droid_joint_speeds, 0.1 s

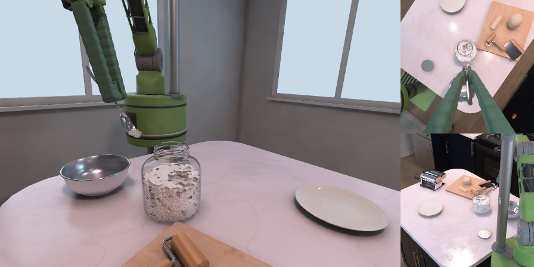R joints -49 43 66 13 71 93, 466 571 283, -16 15 -98, 74 67 -2, 6. Torso joints 129. Camera 643 1084 324, -63 -73 -26, -76 65 2

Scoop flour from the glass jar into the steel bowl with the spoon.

[-0.15, 0.26, -0.57, 0.13, 0.38, -0.50, 1.00, 0.000]
